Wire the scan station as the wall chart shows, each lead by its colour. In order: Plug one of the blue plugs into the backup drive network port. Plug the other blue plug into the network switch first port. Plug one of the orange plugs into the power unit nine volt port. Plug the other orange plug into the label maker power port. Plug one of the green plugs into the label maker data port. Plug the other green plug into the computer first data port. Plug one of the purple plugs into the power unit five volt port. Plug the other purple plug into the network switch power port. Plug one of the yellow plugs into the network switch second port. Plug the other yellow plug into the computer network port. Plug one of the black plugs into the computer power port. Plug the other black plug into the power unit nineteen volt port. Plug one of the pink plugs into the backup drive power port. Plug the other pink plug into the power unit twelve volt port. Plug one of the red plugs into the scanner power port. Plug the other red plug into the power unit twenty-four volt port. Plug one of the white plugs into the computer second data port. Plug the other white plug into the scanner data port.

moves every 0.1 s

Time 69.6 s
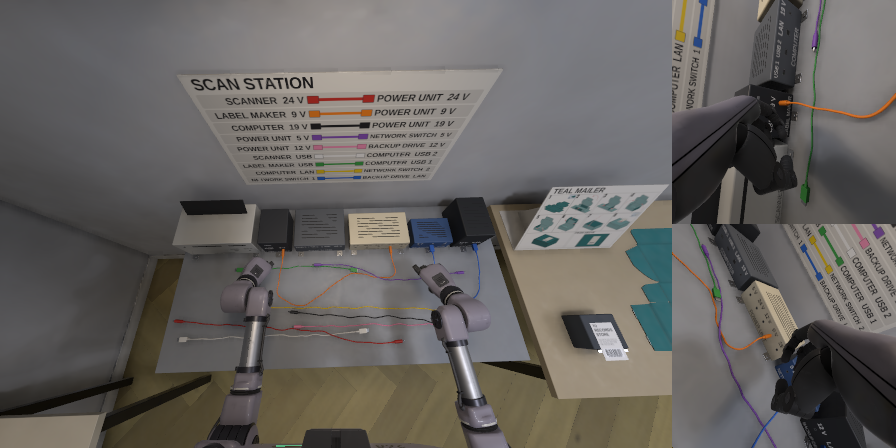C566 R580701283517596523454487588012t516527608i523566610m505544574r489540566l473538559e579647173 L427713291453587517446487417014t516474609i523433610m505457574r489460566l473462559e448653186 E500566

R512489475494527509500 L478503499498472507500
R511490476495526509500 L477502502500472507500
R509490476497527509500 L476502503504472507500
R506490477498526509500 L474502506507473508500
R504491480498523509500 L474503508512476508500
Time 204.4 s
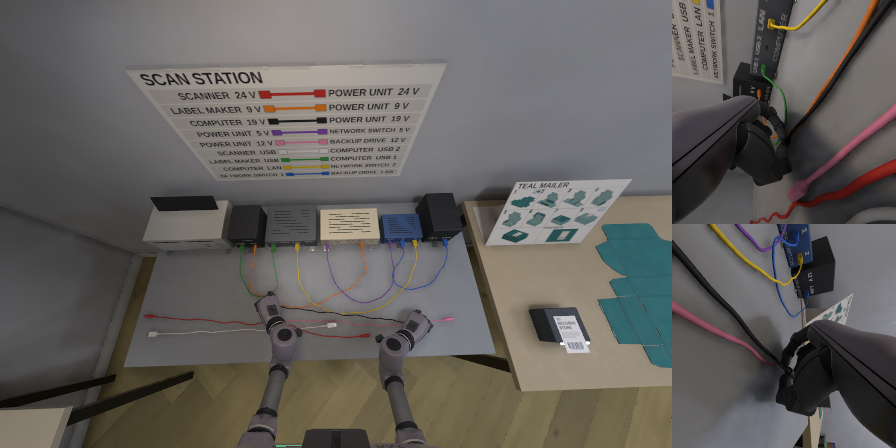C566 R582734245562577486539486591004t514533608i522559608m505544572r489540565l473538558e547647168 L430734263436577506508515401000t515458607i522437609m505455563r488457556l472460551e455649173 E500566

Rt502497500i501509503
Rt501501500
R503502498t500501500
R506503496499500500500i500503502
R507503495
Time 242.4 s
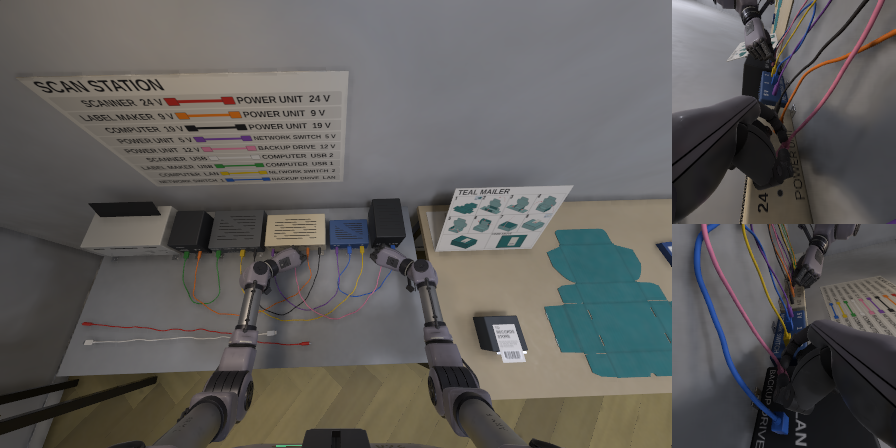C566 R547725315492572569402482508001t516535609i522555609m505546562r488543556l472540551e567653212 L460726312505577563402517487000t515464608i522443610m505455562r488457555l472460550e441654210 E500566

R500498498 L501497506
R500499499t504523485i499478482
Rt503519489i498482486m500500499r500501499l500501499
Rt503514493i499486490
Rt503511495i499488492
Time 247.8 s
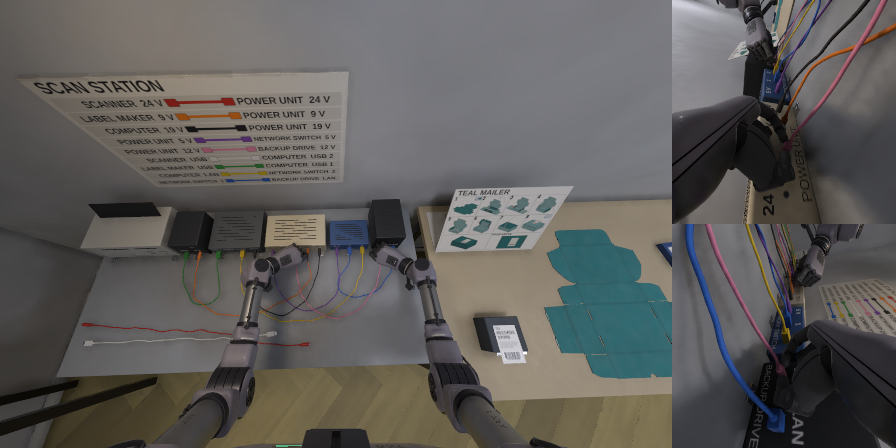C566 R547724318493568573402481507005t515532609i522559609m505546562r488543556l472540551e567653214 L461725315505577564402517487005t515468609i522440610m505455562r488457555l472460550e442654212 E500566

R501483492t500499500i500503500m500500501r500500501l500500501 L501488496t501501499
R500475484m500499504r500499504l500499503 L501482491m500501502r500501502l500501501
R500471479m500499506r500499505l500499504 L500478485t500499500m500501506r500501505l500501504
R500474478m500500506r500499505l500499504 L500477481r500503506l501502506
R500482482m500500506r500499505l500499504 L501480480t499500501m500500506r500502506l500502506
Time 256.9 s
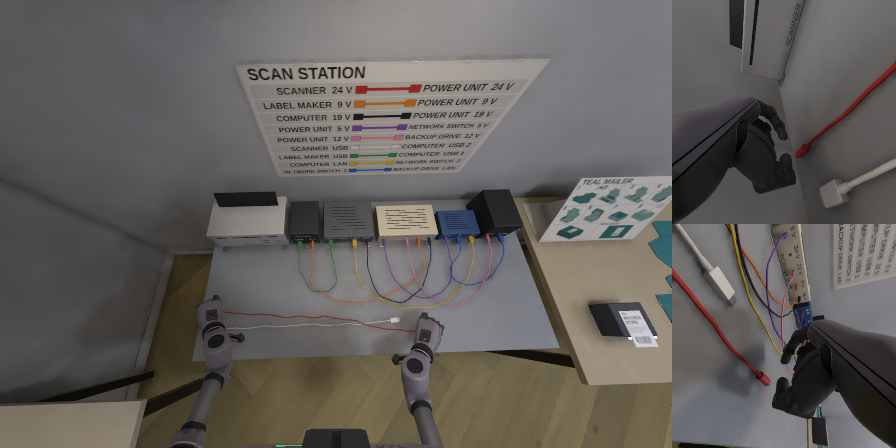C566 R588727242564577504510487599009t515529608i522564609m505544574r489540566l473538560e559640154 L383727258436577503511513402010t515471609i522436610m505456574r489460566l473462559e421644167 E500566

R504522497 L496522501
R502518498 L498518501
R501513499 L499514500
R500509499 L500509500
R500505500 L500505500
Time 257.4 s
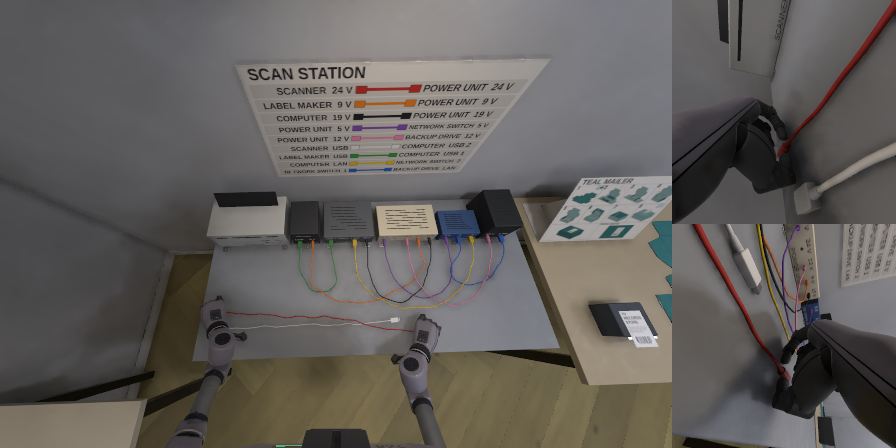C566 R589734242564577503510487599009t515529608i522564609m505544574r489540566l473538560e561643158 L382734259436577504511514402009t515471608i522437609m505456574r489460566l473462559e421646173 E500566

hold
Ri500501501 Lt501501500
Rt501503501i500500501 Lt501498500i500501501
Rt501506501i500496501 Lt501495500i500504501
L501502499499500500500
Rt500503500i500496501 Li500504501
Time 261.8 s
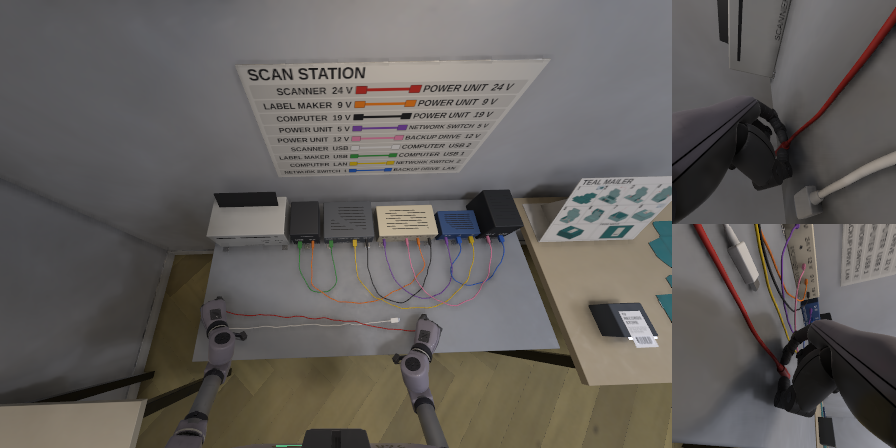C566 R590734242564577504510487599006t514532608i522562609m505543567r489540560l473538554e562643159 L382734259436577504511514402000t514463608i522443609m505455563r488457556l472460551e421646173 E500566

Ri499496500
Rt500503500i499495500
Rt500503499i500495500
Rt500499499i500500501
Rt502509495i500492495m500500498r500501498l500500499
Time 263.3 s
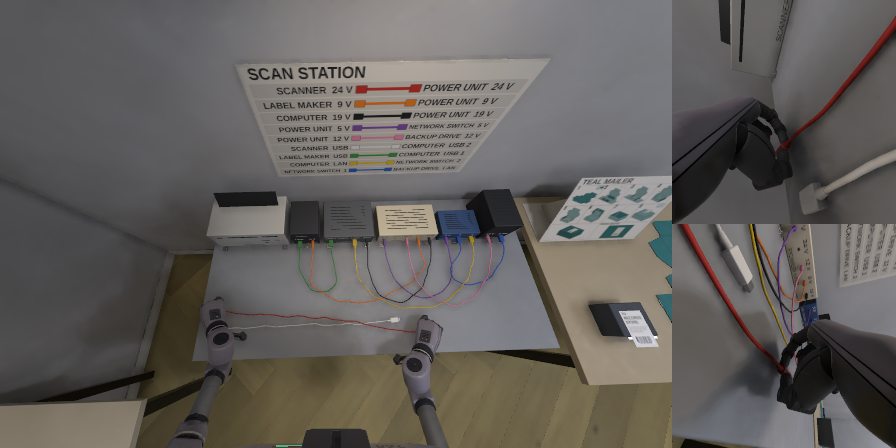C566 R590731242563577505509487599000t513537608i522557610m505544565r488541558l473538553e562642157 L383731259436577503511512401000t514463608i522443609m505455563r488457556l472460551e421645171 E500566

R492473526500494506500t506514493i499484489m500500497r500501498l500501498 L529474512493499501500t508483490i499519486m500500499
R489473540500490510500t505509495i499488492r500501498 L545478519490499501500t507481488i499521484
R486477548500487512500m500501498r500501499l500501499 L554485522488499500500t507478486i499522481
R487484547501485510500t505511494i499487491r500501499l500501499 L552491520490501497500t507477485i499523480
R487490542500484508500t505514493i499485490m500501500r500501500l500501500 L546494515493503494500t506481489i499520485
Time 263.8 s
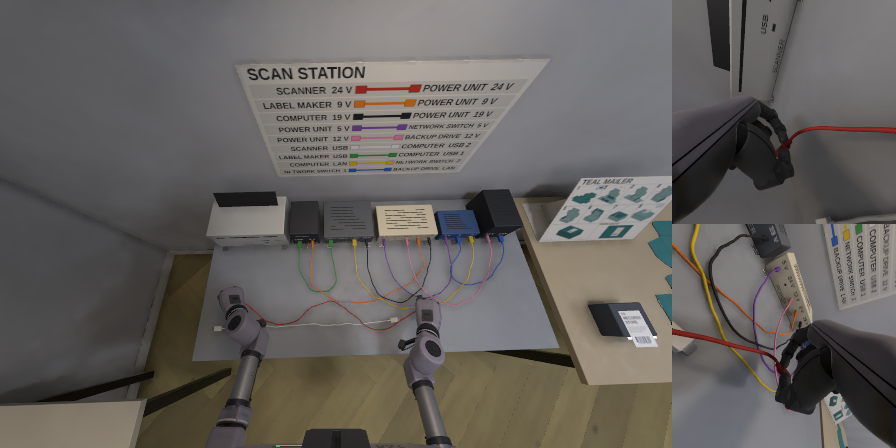C566 R584720259550586513495487599000t514536608i522557610m505544562r488542555l472539551e560644160 L402722266437577490512498401000t516464608i522443609m505455562r488457556l472460551e443650174 E500566

R488494536499484506500t505518490i499482486 L540496510495505492500t506485492i499517488r500500499l500499499
R487494536500482504500t505520488i499480484 L536497508498507488500t505490495i499513491m500499499
R488495537500480502500t505522486i498478482 L534498506501510483500
R487497536500477500500t506523485i498477481 L532498503501513481500t504488494m500500501
R486498536500475499500 L531498501499517481500t503485492i499515490r500500501l500500501
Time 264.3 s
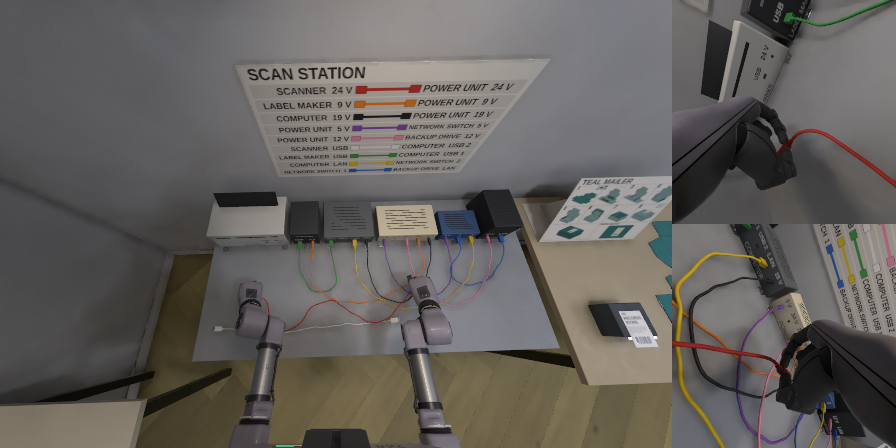C566 R578717279537589527466486593000t514537608i522557610m505545562r488543555l472540551e558649172 L422721270453588494498492400001t518465609i522444609m505454561r488457555l472459550e454650174 E500566

R487498538501472498500t507523486 L530497502497522485500t503482490i499517488
R487498538502471498500 L526497502495526491500t504480488i499518486
R488499535503471498500 L522497503495528497500t504478486i499520484
R489499533503471498500 L518497507497529502500t504475484i498522482
R490499532504472498500 L513497515500528504500
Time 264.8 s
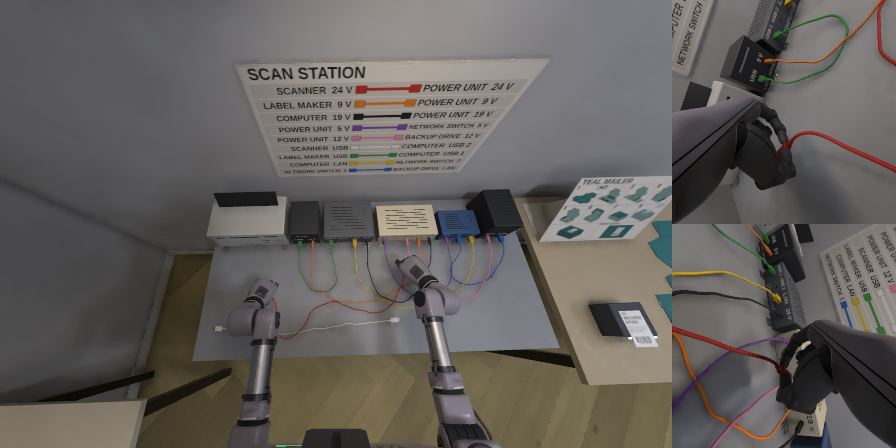C566 R570716300521586547423486562000t513537608i522557610m505545562r488543555l472540551e569653189 L437720272467594505452488413001t517465609i522444609m505455563r488457556l472459551e455650174 E500566

R491500531505472498500 L510497524504528504500
R491501528505474499500 L506497532508528502500
R493501524504478499500 L504497538512526500500
R495501518503482500500 L502497542514525498500
R496501514502486500500 L502498546514525496500
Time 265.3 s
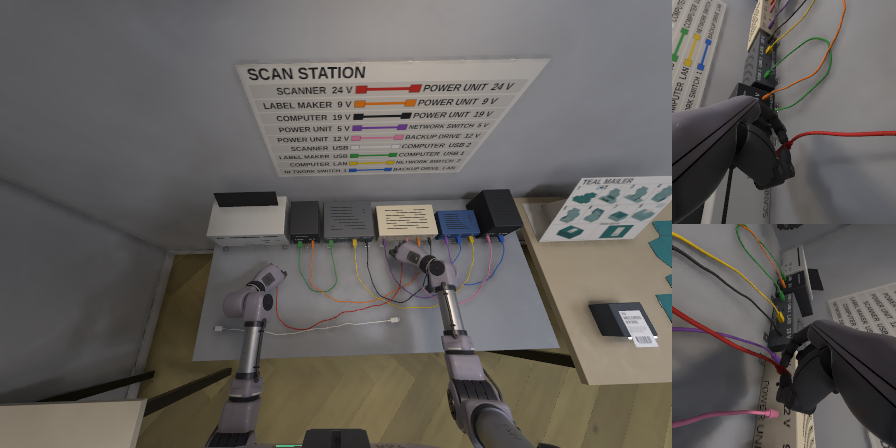C566 R565716314502581559404485524000t513537608i522557610m505545562r488543555l472540551e577652208 L442718290473590535417497444000t516464609i522444609m505455563r488457556l472459551e446653185 E500566

R498500509501491500500 L501498546514523495500
Rt508522487i499478482 L499498542513519494500
Rt508517491i499482486m500500499l500501499 L498498534510515494500
Rt507513494i499485489m500501498r500501499 L497499527508512494500
Rt506510495i499488491m500501499 L498500518505508496500
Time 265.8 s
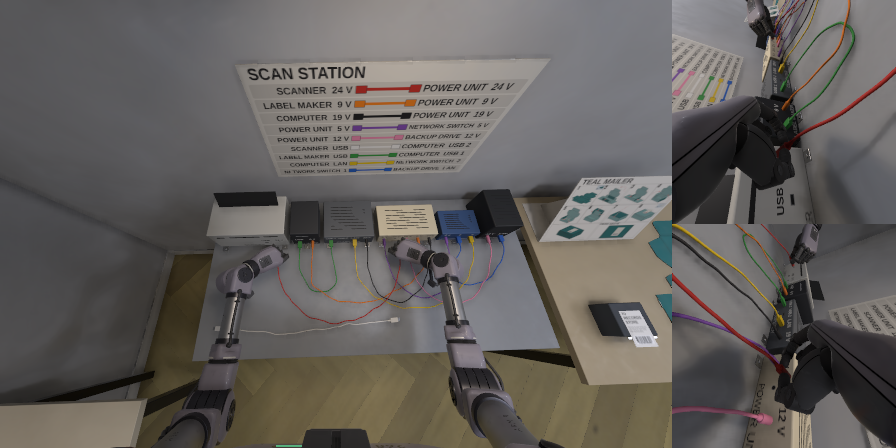C566 R564716317497580560402484516000t516536609i522557609m505545561r488543555l472541550e578651212 L443716311496581558404514474000t516464609i522443609m505455563r488457556l472459551e431654203 E500566

L498500508
Rt503511495m500500501r500499500 L499500502t505480487i499520485
Lt504484491i499516489m500500498r500499499l500500499
Lt504489494i499512492
Lm500500499r500500499
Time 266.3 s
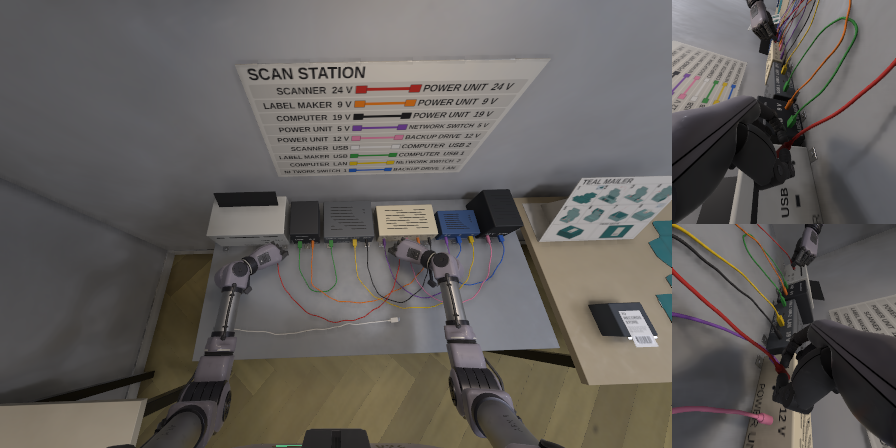C566 R564716317497580560403484516001t517535609i522556609m505546562r488543555l472541550e578651212 L443716313499580560404516477000t517465609i522443609m505455561r488456555l472459550e430653206 E500566

Lt503489494i499511493m500500501r500501500
hold
hold
R500507502502499500500 L500507501502501500500
R500514504504497500500 L500515502505502500500
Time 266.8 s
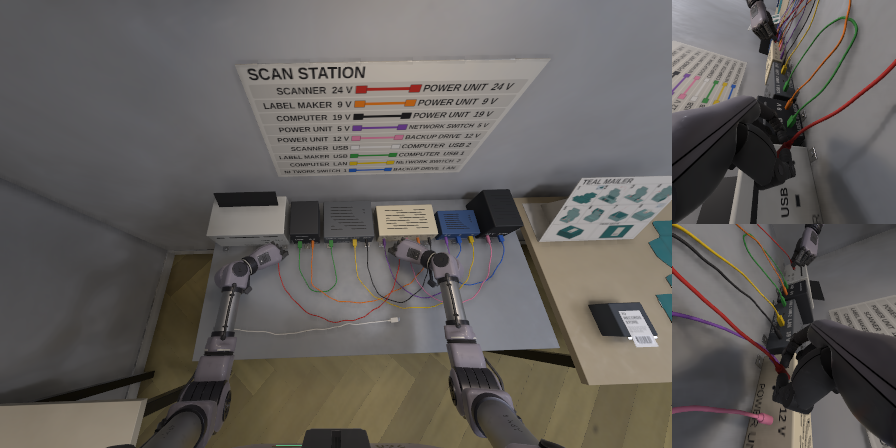C566 R564717317497580560402484515001t517535609i522556609m505546562r488543555l472541550e578651213 L443717313499580560404516478001t517465609i522443609m505455562r488457555l472459550e430653206 E500566

R500518506505496500500 L500521504507503501500
R501518507505496500500 L500522506507504501500
R501517508504497501500 L500520507506503500500
R500513509503498501500t502513494i499488492m500499501r500500501l500499501 L499515508505502500500t502486492i499513491r500500501l500500501
R500507509502498500500 L499509508504502500500t502487493
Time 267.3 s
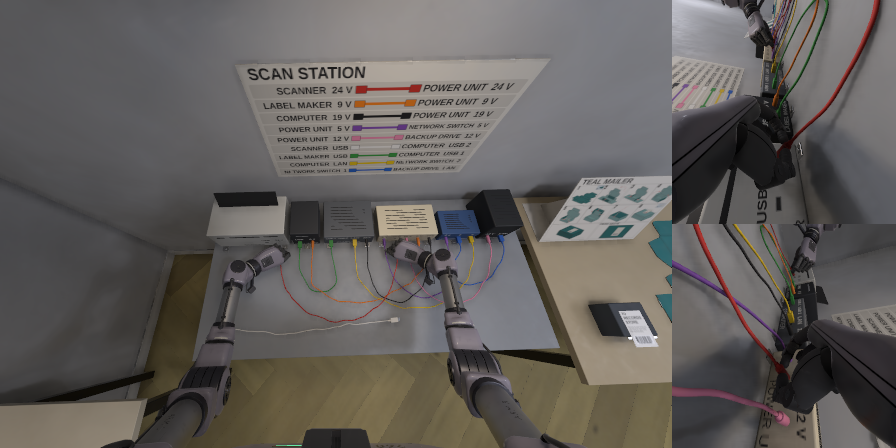C566 R564725321492575566402483508001t517535609i522556609m505545562r488543555l472541550e578650222 L443727317502572569403518484001t517465609i522443609m505455562r488457555l472459550e429652213 E500566

R500503508t501512494i499489493 L500504508t502489494i499511493
R500501507 L500500507
R500500506 L500500505
R500500505 L500499505
R500499505 L500498505
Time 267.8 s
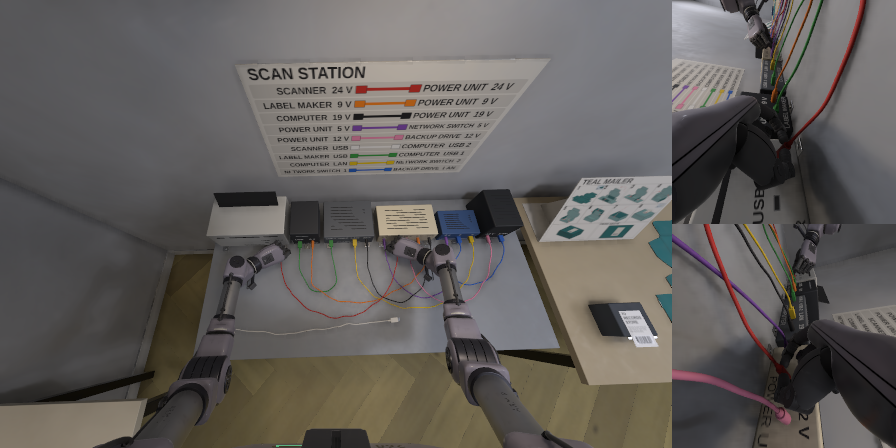C566 R564726324492574566402483507000t515535608i522556609m505545563r488543556l472540551e578648227 L443727320503571570403518486000t517465609i522443609m505455562r488457556l472459551e428651218 E500566

R500499503 L500498503
R500499502 L500497502t502488494i499512492
L499496502t502485492i499514490
R500498503 L500495502t503483490i499516488
Rt503514493i499487491 L500495503t503480489i499518487
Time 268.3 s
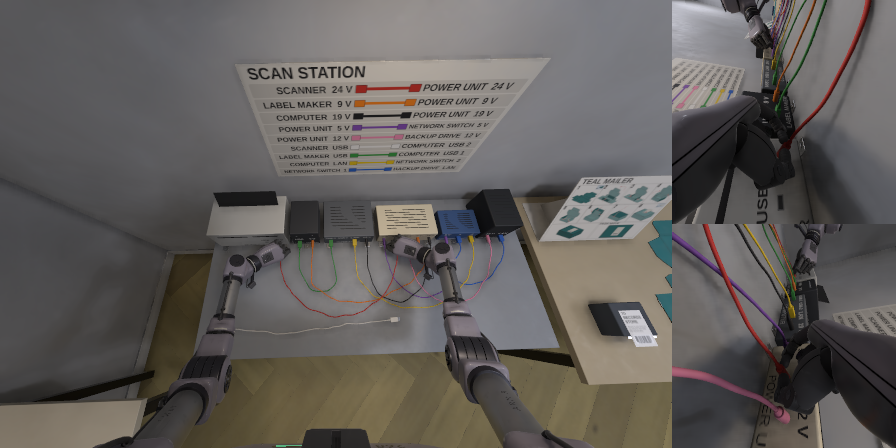C566 R564726325492574566402483507000t515535609i522556609m505545563r488543556l472540551e577648228 L443726320503571570403518486000t516465609i522443609m505455562r488457556l472459551e428651218 E500566

R500498503t504516492i499485489 L500496503t504478487i499520485
R500498503t504519490i499483487 L500497504t504476485i498522483
R500498504t504521488i498481485 L499497504
R500498504t505524486i499479483 L500497505
R499498505t505525485i498478482
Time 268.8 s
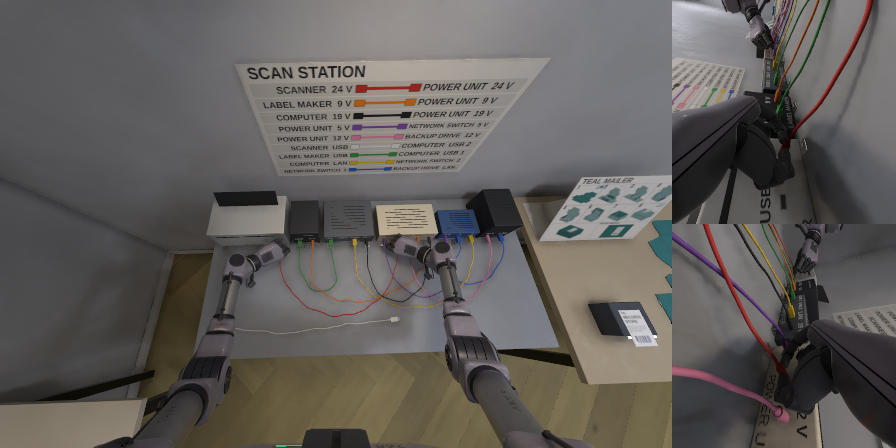C566 R564726325492575566402483507000t515535609i522556609m505545563r488543556l472540551e577648229 L443725320503572570403518486000t516464609i522444609m505455562r488457556l472459551e428651218 E500566

hold
L500497505
hold
hold
R499495512 L499496512
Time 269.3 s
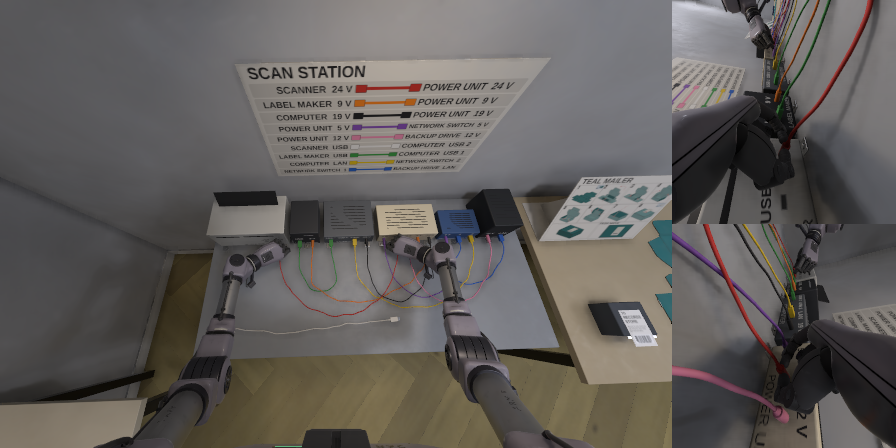C566 R564726325492575566402483507000t515536609i522556609m505545563r488543556l472540551e577648229 L443725321503572570403518486000t516464609i522444609m505455562r488457556l472459551e428651218 E500566

R499494518 L499494518501500500500
R498493519 L500494519504500500500
R499493518 L500494518508500501500
hold
R499495513
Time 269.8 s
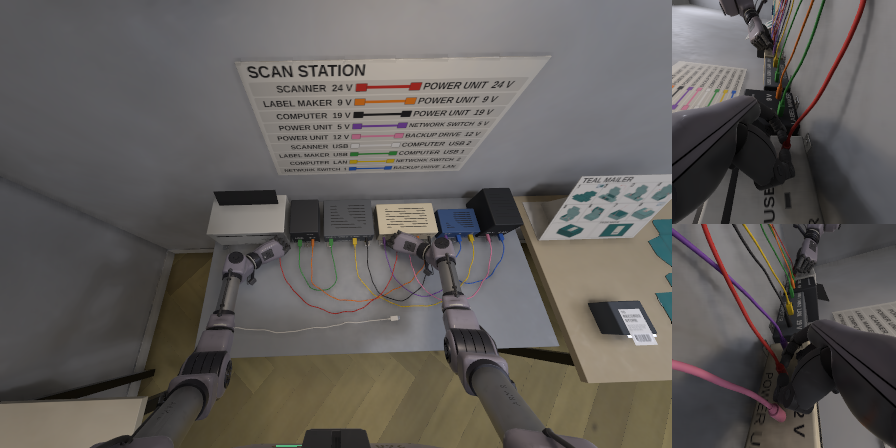C566 R564725328492575566402483507000t516535609i522556609m505545563r488543556l472540551e577646233 L443725323503568573403518487000t516465609i522444609m505455562r488457556l472459551e428651221 E500566

hold
hold
R499496509 L500496509
R500497506 L500497507
R500498503 L500499504
R500499500t503519489i499483487 L500499502t503481489i499517489
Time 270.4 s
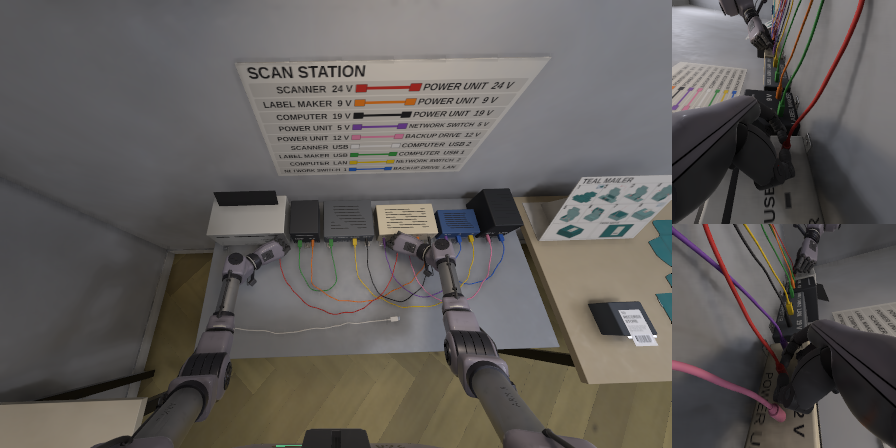C566 R564725327492575566402483507000t516535609i522556609m505545563r488543556l472540551e577647231 L443725323503567574403518487000t516465609i522444609m505455562r488457556l472459551e428651220 E500566

R500500501t501507497i500493496 L500500502t501493497i500506497
Rt500499500i500500499 L500500503t500501500i500499500
R500500502i500501500
Rt500499500 Lt500501500i500499500
Rt500499500i500501500 L500500502t500501500i500499500
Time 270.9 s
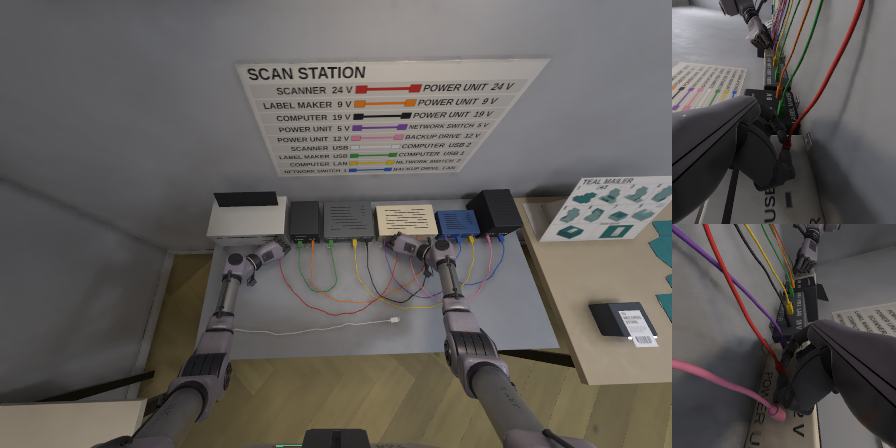C566 R564725328492574566402483507002t516534609i522557609m505545563r488543556l472540551e577647231 L443725323503567574403518487002t516466609i522442609m505455562r488457556l472459551e428651219 E500566

R500499500t500498500i500502500 L500499500t500502500i500498500
R500494498t500498500i500502500 L500494498t500503500i500498500
R500488495 L500488495t500502500
R501482489m500499505r500498504l500498504 L500481489t500501500i500499500m500501505r500502504l500502503
R501477483i500501501m500499506r500499505l500499504 L500477483t500499500m500502507r500503506l501503505
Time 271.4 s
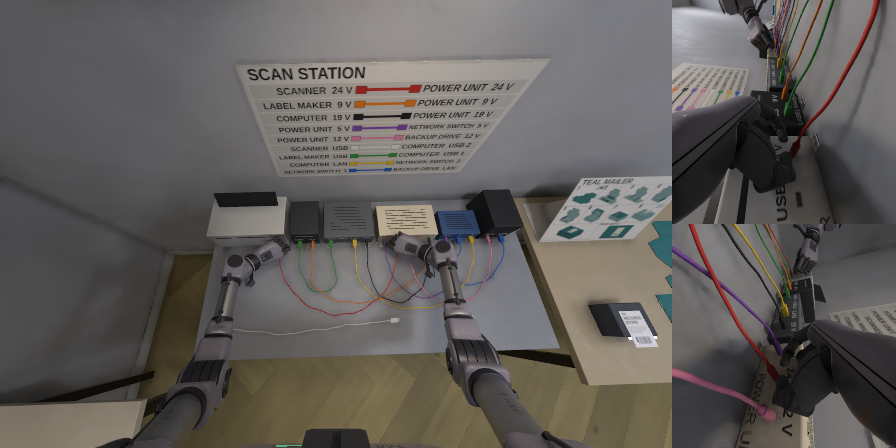C566 R564722326492574566402483507005t516532609i522560609m505545563r488543556l472540551e578649225 L443722322503567574403518487006t516469609i522440609m505455562r488457556l472459551e428652214 E500566

R501477478m500500506r500499505l500499505 L501477479m500501508r500503507l501502506
R500480477m500500506r500499506l500499505 L501480477501500499500t499499500m500500506r500501506l500501505
R500484481m500500505 L501484481i500499501m500500505
R500489486r500499504 L501489486l500500502
R500495493m500500502l500500501 L500494493r500500501
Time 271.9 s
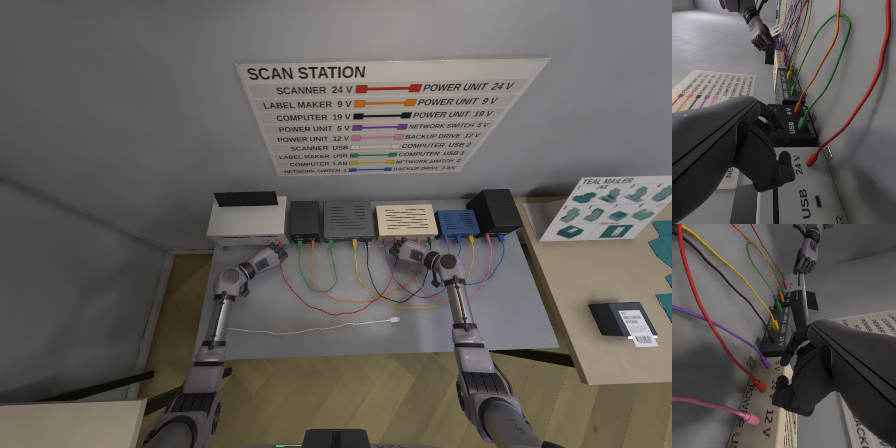C566 R564711316492575566402483507005t516532609i522560610m505544573r489540565l473538559e582651209 L443711312503567574403519487005t515468609i522439610m505457573r489460565l473462559e425652200 E500566

L500498497500500500500
R500500500
hold
hold
hold
R500500489 L501500489
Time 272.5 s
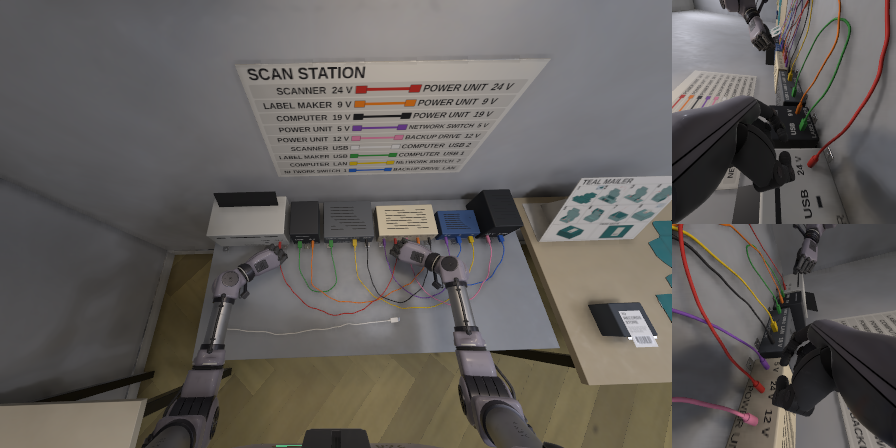C566 R564711315492574566402483507005t516532609i522560610m505544574r489540566l473538559e582651208 L443711311503567574403519487005t515468609i522439610m505457574r489460566l473462559e425652199 E500566

R501500478 L501500479
R501501472 L501501473
R501500477 L501500478
R500499489 L500499489
hold
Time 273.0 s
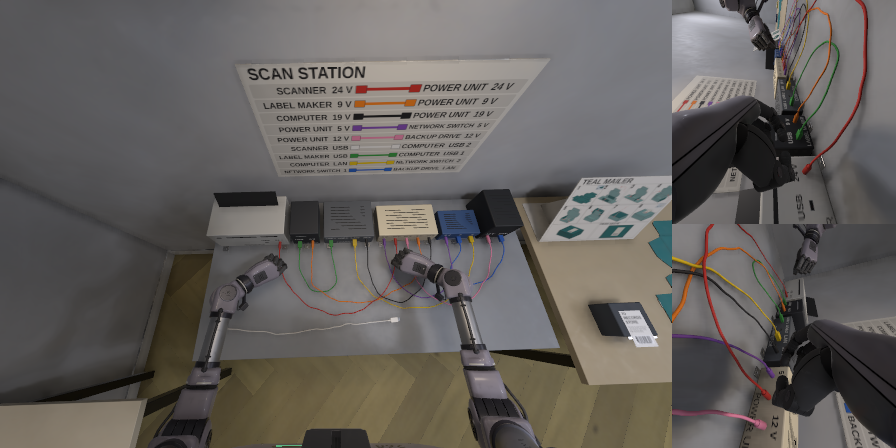C566 R565711305492574566402483507005t516532609i522560610m505544574r489540566l473538559e585650198 L444710301503567574403519487005t515468609i522439610m505457574r489460566l473462559e423651189 E500566

L500500500
hold
B500501500
B502509500
B506524500
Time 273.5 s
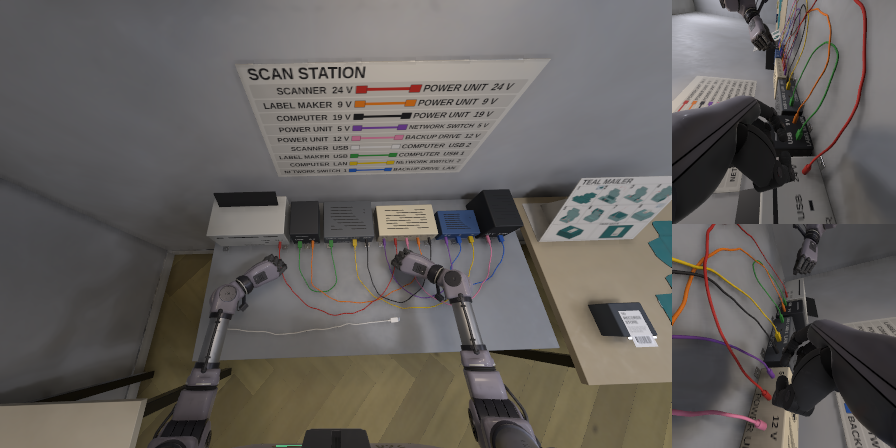C566 R565711305492574566402483507005t516532609i522560610m505544574r489540566l473538559e585650198 L444711301503567574403519487005t515468609i522439610m505457574r489460566l473462559e423651189 E500566

B510540500
B512550500
B512553500
B511546500
B508533500
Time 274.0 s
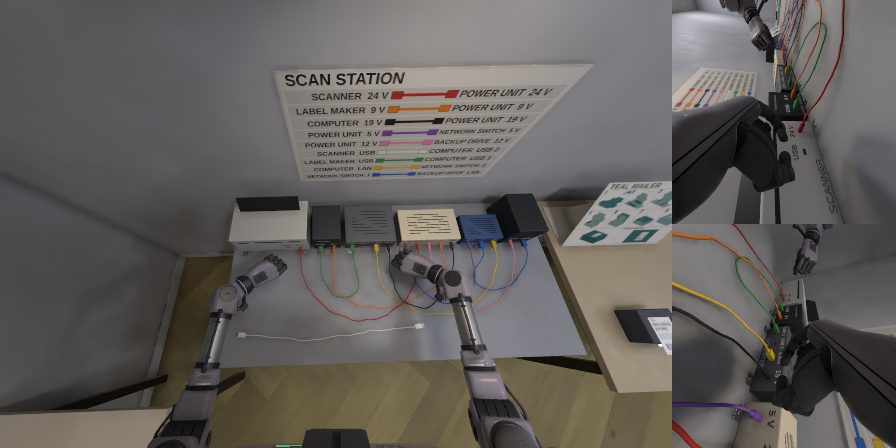C566 R564711305492574566402482507005t516532609i522560610m505544574r489540566l473538559e585650198 L443710301503567574403518487005t515468609i522439610m505457574r489460566l473462559e423651189 E500566

B504516500
hold
hold
hold
hold
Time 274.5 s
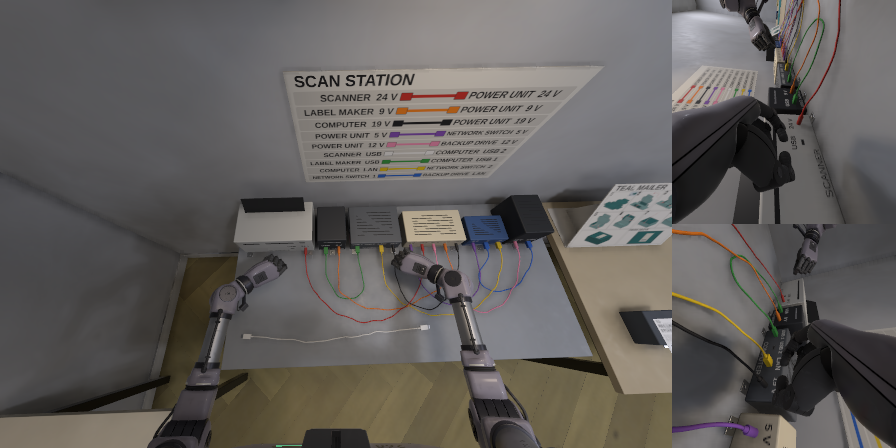C566 R565711305492574566402483507005t516532609i522560610m505544574r489540566l473538559e585650198 L444711301503567574403519487005t515468609i522439610m505457574r489460566l473462559e423651189 E500566

hold
hold
R501500497498504497500i500502500 L500500497497497502500t500501500i500499500
R501501494495508494500t499496500i500505500 L498500495493493505500t500505500i500496500
R502501490492513492500t500495500i501506500 L497501491489489507500t500506500i500495500
